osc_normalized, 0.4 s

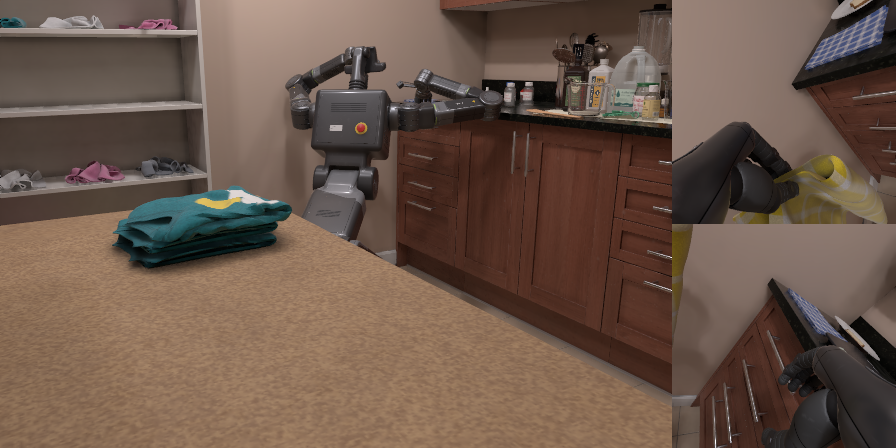R 484 -203 882, 29 5 -96, 94 17 29, 52, tips 15 14 124, 21 80 125, 4 80 126, -13 80 121, -28 83 110. L 512 61 966, 22 0 -98, -98 -1 -22, 0, tips 16 -38 125, 19 -53 126, 4 -53 125, -12 -47 121, -28 -49 109. Base. Camera -2284 -635 1122, 92 28 -26, 28 -96 -1

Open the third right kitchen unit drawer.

[0.000, 0.000, 0.000, 0.000, 0.000, 0.000, -0.03, 0.289, 0.223, -0.071, 0.013, 0.224, -0.050, 0.000, 0.190, 0.000, -0.003, 0.112, 0.000, -0.010, 0.037, -0.012, 0.000, 0.000, 0.000, 0.000, 0.000, 0.000, 1.00, 0.000, 0.000, 0.000, 0.000, 0.000, 0.000, 0.000, 0.000, 0.000, 0.000, 0.000, 0.000, 0.000, 0.000, 0.000, 0.000, 0.000, 0.000]
